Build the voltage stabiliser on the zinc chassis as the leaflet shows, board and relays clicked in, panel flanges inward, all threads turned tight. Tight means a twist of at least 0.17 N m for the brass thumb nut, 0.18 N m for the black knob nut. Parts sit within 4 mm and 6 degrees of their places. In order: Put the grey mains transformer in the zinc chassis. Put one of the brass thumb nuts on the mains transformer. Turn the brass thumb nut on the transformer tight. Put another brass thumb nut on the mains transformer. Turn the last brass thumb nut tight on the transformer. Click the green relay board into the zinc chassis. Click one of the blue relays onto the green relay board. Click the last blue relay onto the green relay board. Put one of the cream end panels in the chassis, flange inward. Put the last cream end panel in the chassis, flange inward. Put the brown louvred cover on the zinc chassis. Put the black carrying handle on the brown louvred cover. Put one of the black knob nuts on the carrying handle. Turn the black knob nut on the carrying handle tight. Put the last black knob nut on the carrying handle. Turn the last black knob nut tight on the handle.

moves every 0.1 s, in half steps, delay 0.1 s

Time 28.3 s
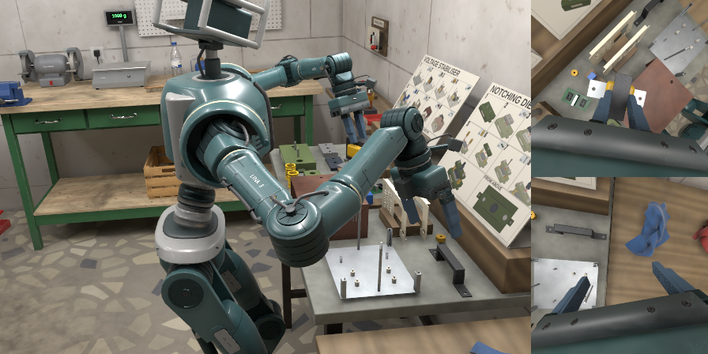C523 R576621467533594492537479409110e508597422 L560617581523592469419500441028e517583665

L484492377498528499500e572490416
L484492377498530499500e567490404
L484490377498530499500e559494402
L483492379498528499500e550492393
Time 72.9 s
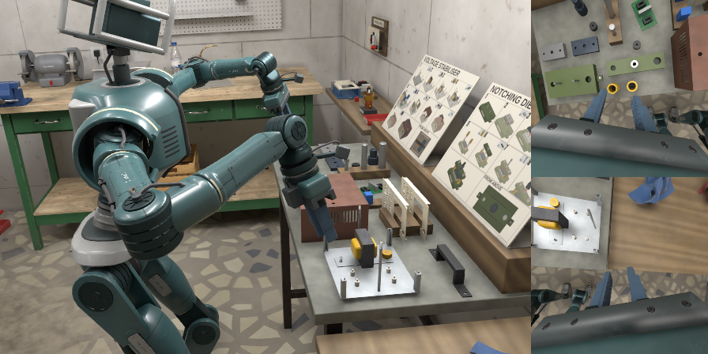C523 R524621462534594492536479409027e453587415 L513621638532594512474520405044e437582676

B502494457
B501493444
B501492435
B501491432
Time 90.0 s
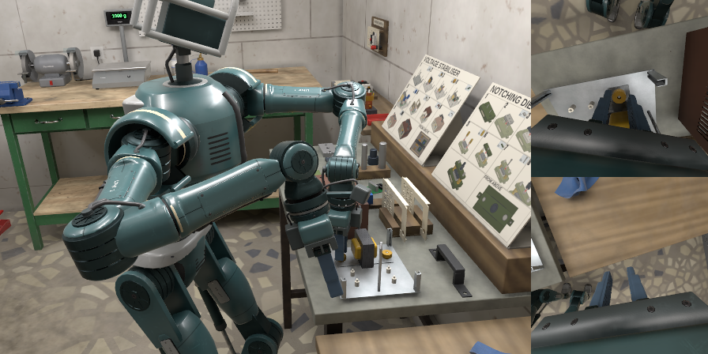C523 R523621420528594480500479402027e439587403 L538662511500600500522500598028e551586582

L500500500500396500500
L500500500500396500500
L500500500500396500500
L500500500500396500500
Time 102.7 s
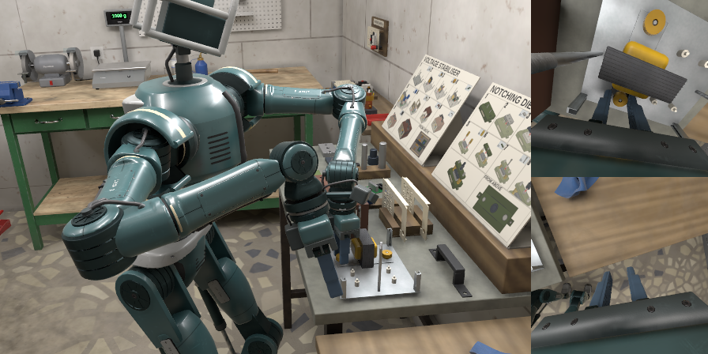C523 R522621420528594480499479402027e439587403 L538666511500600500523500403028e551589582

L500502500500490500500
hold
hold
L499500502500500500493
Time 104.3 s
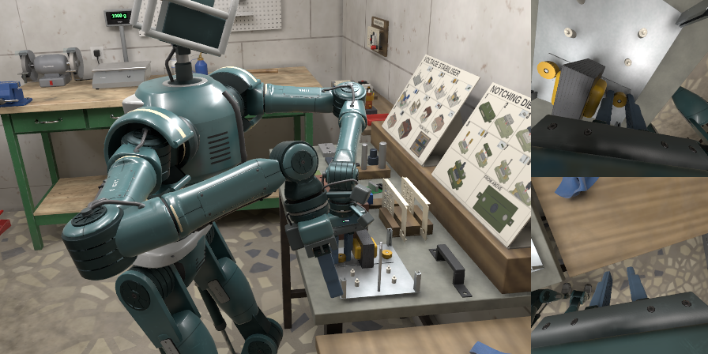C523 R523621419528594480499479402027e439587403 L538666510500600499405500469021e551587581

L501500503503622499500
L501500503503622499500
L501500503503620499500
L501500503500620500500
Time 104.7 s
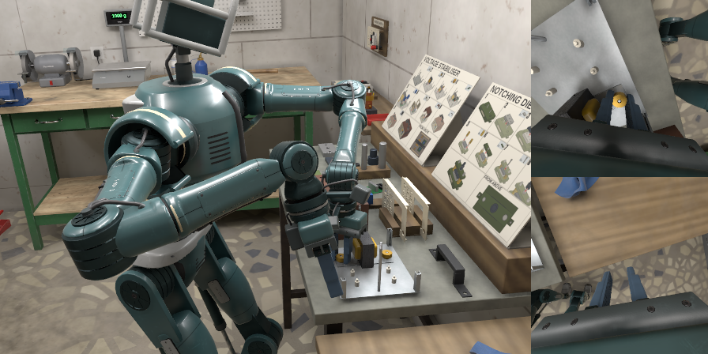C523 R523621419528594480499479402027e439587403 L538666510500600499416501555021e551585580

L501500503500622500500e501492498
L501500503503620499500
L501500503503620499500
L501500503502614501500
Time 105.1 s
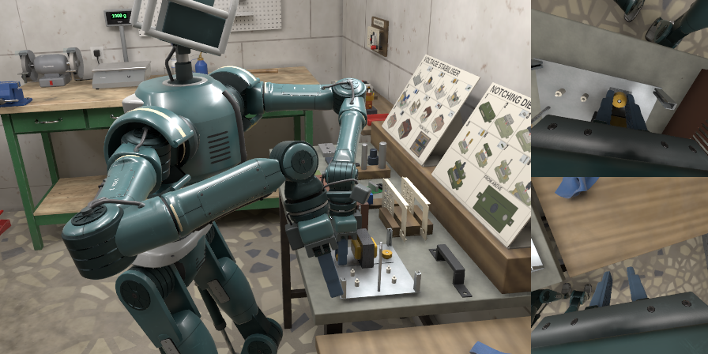C523 R523621420528594480499479402027e439587403 L538666511500600499501501600021e551584580

L501500503502586501500
L501500503502554501510
L501500503500526500507
hold
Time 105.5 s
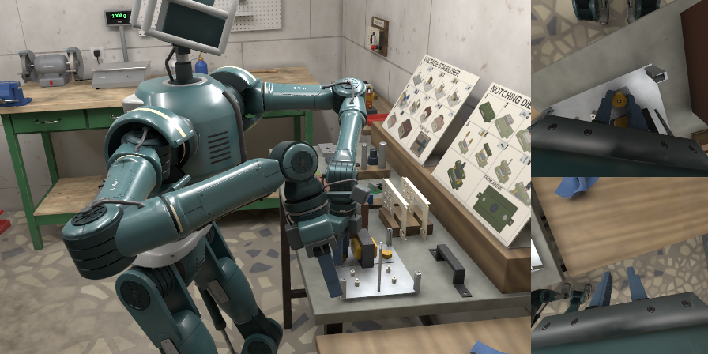C523 R523621420528594480500479402027e439587403 L538666511500600500554500584028e551584580

hold
L501496498503490499500
L501480498500450500500e499484497
L500466500500408500500
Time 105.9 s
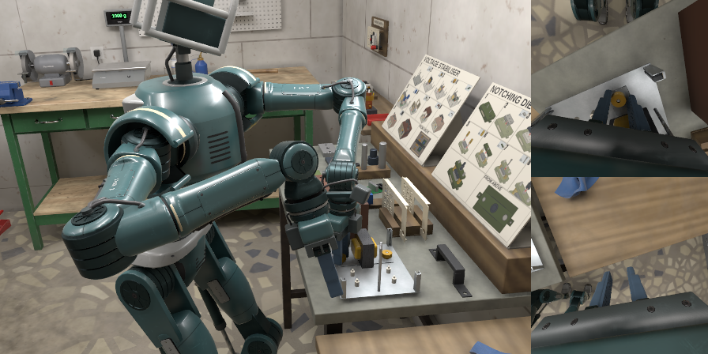C523 R523621420528594480499479402027e439587403 L538666511500600500549500587028e551584580

L499474502500392500500
L500490500500394500500
L500498500498396499500
L500500500498396499500
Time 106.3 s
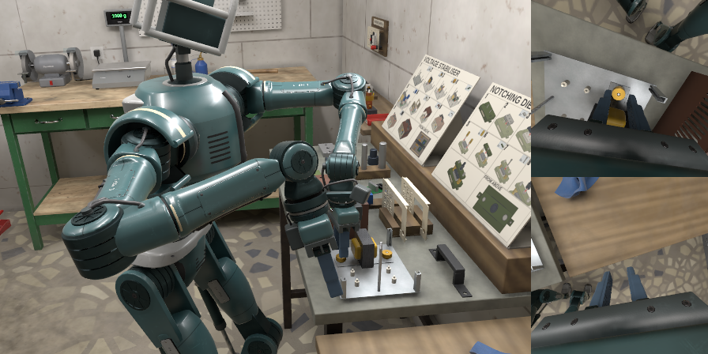C523 R523621420528594480499479402027e439587403 L538661511500600500473500596028e551581581

L498500499500396500500e500498500
L500502500500396500500
L500500500500398500500
L500500500498398499500
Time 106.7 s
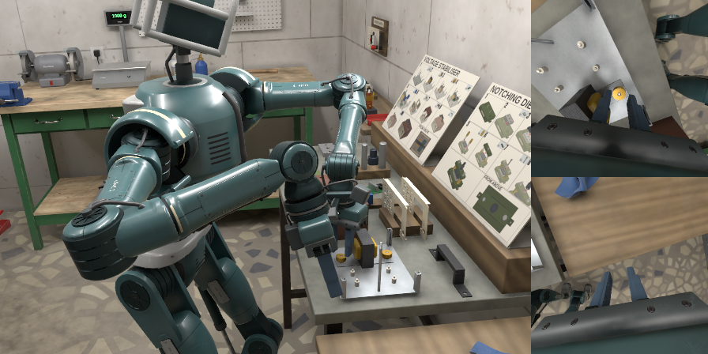C523 R523621419528594480499479402027e439587403 L538661511500600500413500550028e551581581

L500500500498398499500e500498500
L500500500500396500500
L500500500500396500500
L500502500500398500500
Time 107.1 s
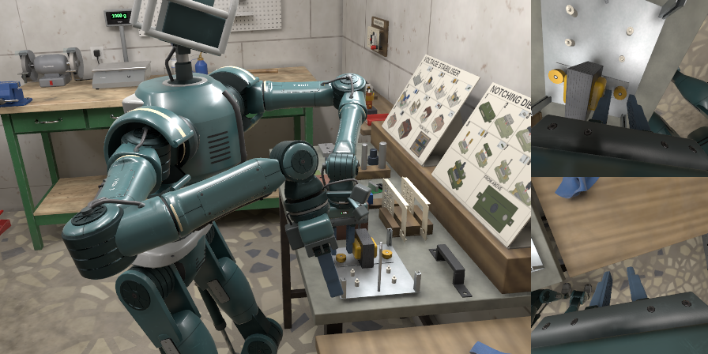C523 R523621420528594480499479402027e439587403 L538661511500600500403500476028e551581581

L500500500498398499500
L500500500498396499500e499496497
L500508500500400500500
L500518500500404500500
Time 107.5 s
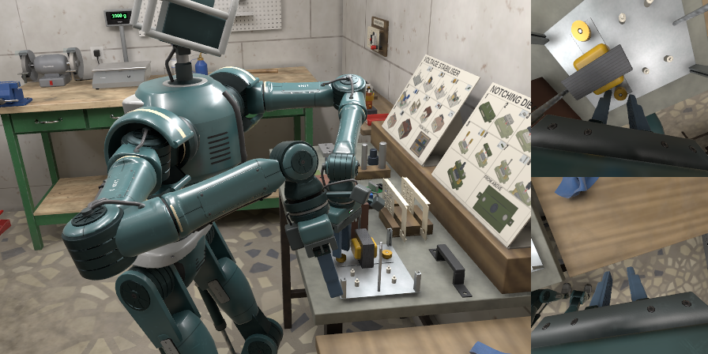C523 R523621420528594480499479402027e439587403 L538661511501600500439500421028e551582581

L500522500500406500500
L500520500500410500500
L500514500498432499500
L500508500498458499488
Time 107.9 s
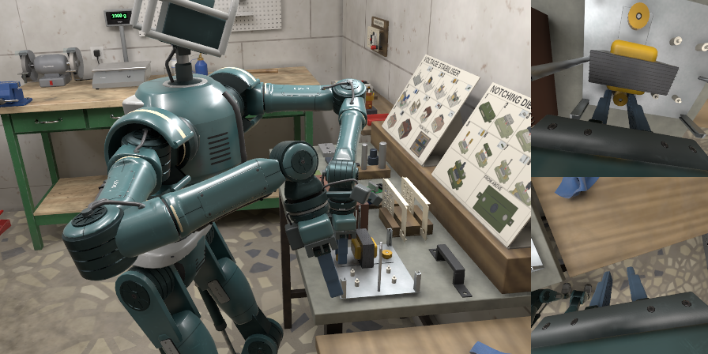C523 R523621420528594480499479402027e439587403 L538666511500600500511500401028e551585581

L500504500500480500500
hold
hold
L501500503502508501500
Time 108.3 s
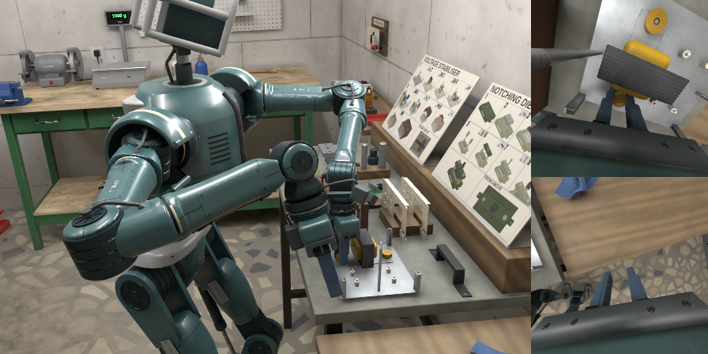C523 R523621419528594480499479402027e439587403 L538666511501600499525499403022e551586581

L501500503502548501494
L501500503502590501500e500490496
L501500503502612501500
L501502503501614498500
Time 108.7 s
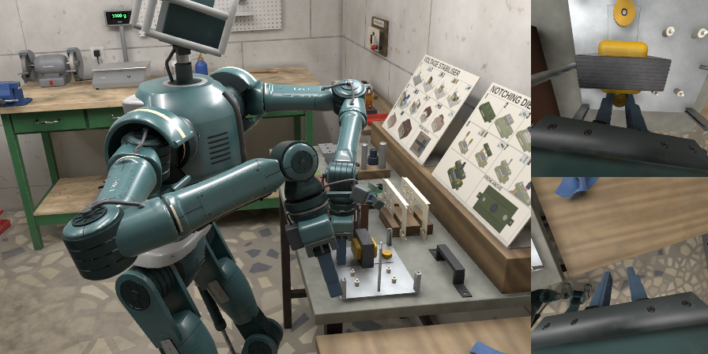C523 R523621419528594480500479402027e439587403 L538666511500600499491499400021e551585580

L501502503501616498500
L501502503503616499500
L501502503503614499500
L501500503503616499500
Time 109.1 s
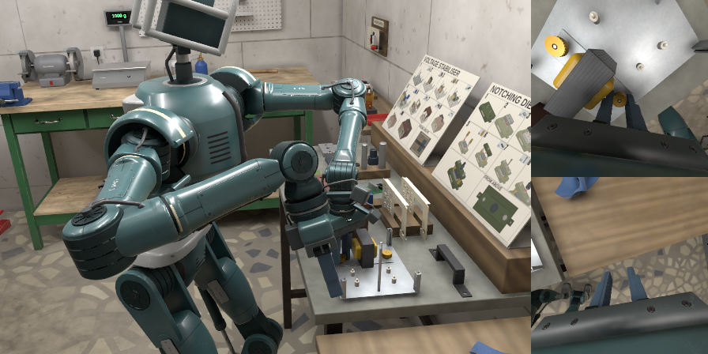C523 R523621420528594480499479402027e439587403 L538666511500600499414500449021e551584580

L501502503503616499500e499490493
L501502503503616499500
L501502503503614499500
L501502503503614499500
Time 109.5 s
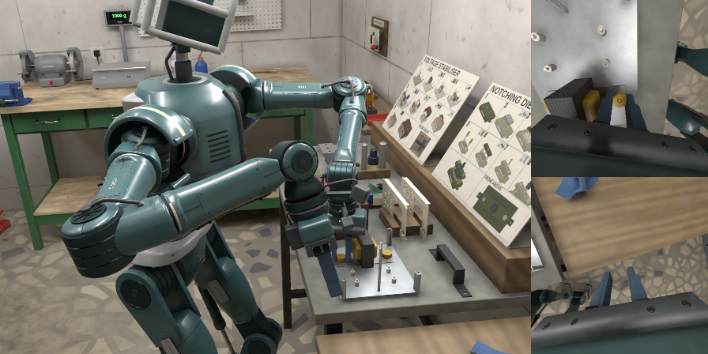C523 R522621419528594480499479402027e439586403 L538666510500600499405500532021e551583580

L501502503502616501500
L501502503502616501500
L501502503503616499500
L501502503503616499500
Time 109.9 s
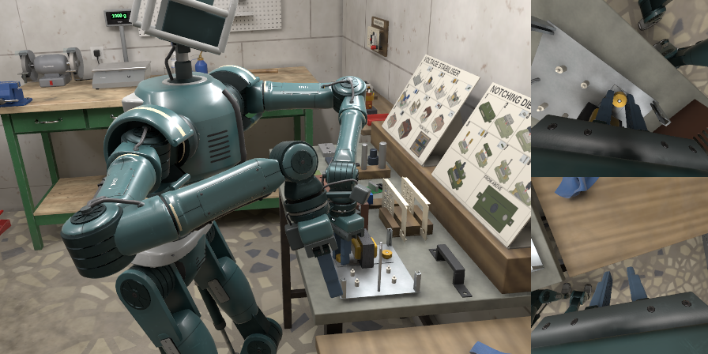C523 R522621419528594480499479402027e439586403 L538666511500600499460501592021e551583580

L501502503502618501500
L500500500500486500500
hold
hold
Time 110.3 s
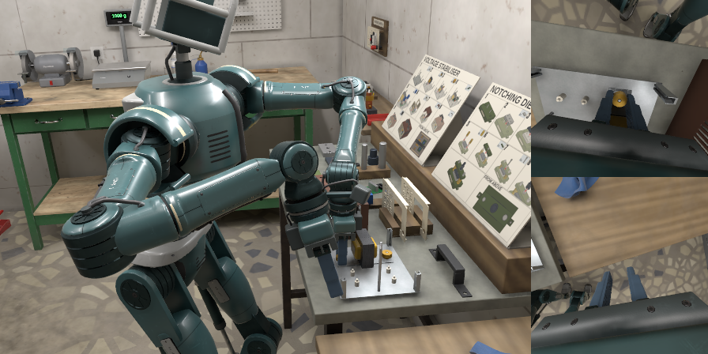C523 R523621419528594480499479402027e439586403 L538667511500600500500500600023e551583580

L500500500500496500493
hold
L500500500500500500510
L500500500500500500506
hold
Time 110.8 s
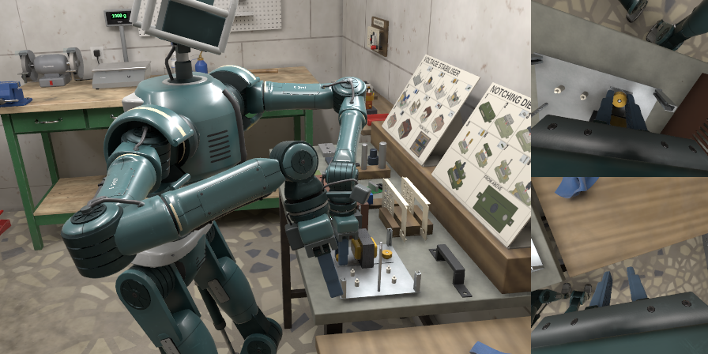C523 R523621420528594480499479402027e439586403 L538667511501600499484501599024e551583580

hold
L500498500
L500492500
L500484500
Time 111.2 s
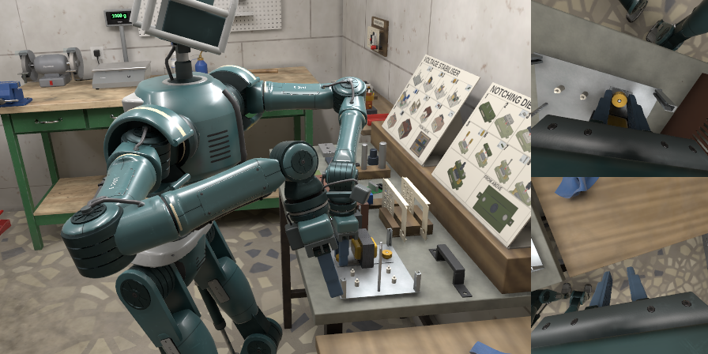C523 R523621420528594480499479402027e439586403 L538666511501600499484501599027e551583580

L500466500
L500446500
L502422501
L502404505500498500491
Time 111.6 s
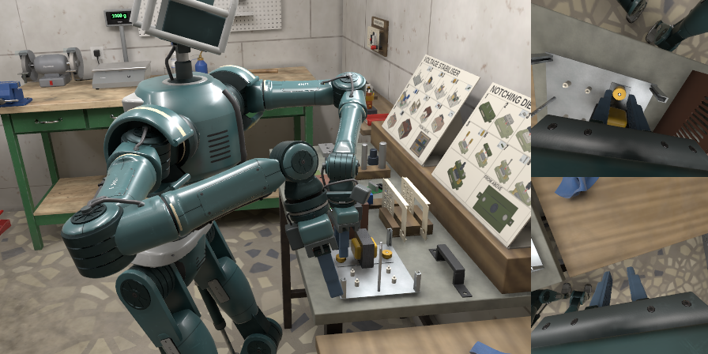C523 R523621420528594480499479402027e439586403 L538661511501600499484501599027e551579581

L505400521499492502500e494444533
L510408541498484504500e492446555
L517430567497472505500
L524458589496460507500
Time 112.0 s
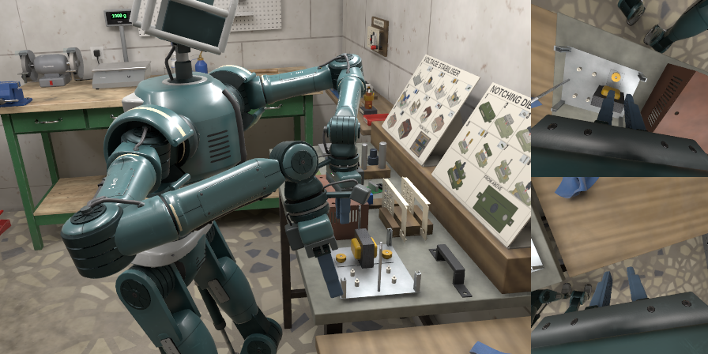C523 R523621419528594480499479402027e439586403 L539638515500600498478502598018e550568589

L528480604496454507500
L529492611496452507500
L530498612495452509500
L530500612495452509500e446516619
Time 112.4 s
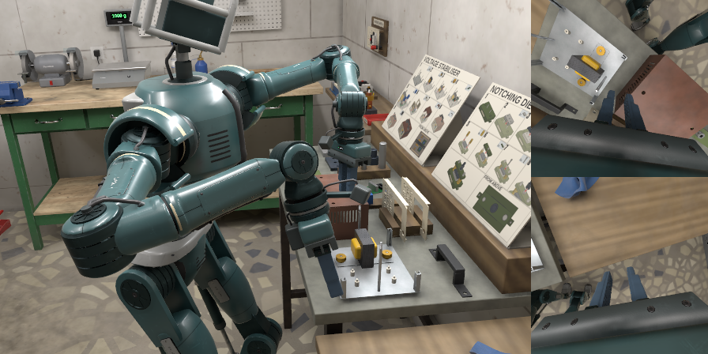C523 R523621420528594480500479402027e439586403 L545632537496600494448503585018e545567615

L530502612495452509500e437518611
L530500612495452506500e429526605
L532500613495452506500e424530592
L533500611495452506500e421530581
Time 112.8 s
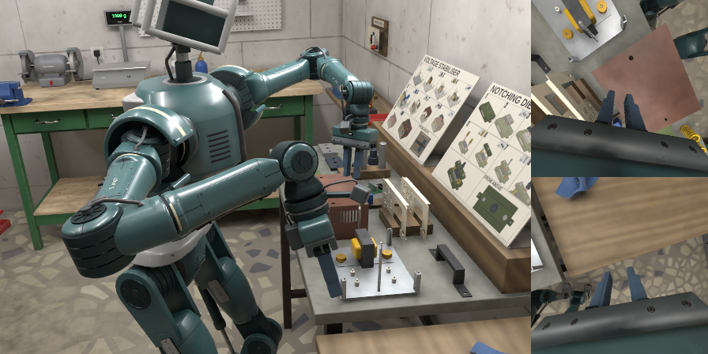C523 R523621419528594480500479402027e439586403 L552632561493599487421502561018e532572640

L534500609494452504500e416530572
L536498610492452503500
L536498610490452502500
L535500612491452500500
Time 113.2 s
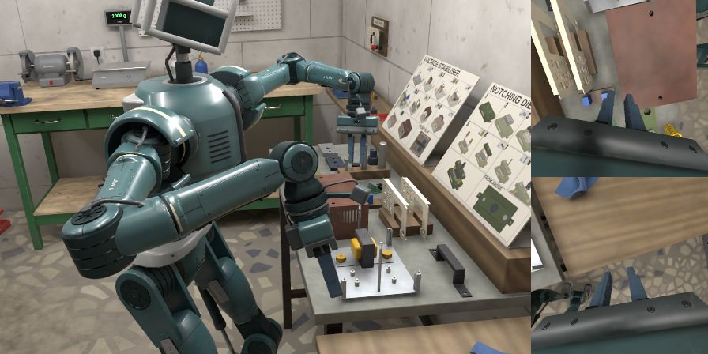C523 R522621420528594480500479402027e439587403 L559632586496598479404502528018e514579656

L535500612493452501500
L538500611493452501500
L538506607493454501500
L535516599493456501500
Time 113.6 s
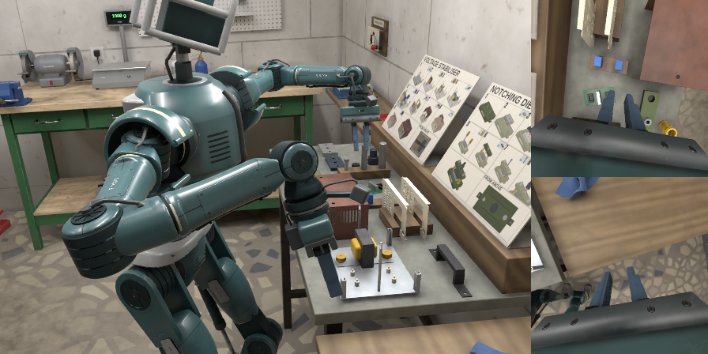C523 R523621420528594480499479402027e439587403 L567632611504596472400502492018e499585663

L532538570493464501500
L527558539496474500500
L520570510498486499500
L514566489
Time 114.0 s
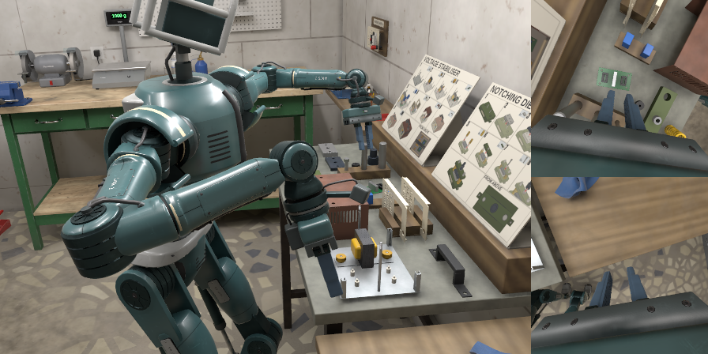C523 R522621420528594480499479402027e439587403 L573638626510595469406500467018e495587664

L507550486500498500500
L504528488
L503512495
L501504498
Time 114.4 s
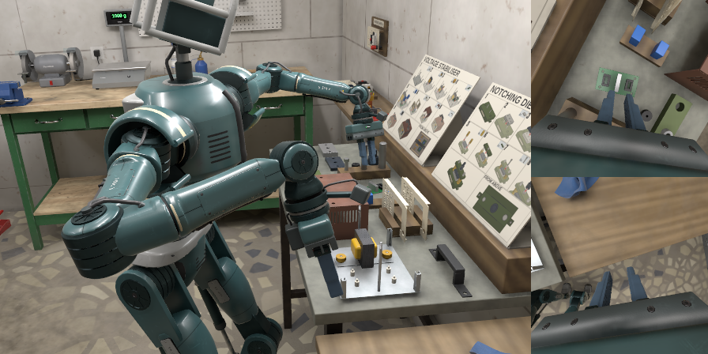C523 R523621420528594480499479402027e439587403 L576650625512594469407500463018e498586663

hold
hold
L501506498
L504512497501502498500
L507524495
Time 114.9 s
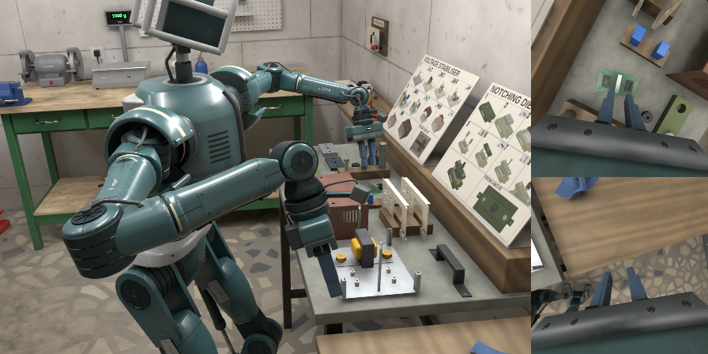C523 R523621420528594480499479402027e439587403 L576651625512594469407500463018e498586663

L509536491
L509544487498500499500
L505546485
L505544487
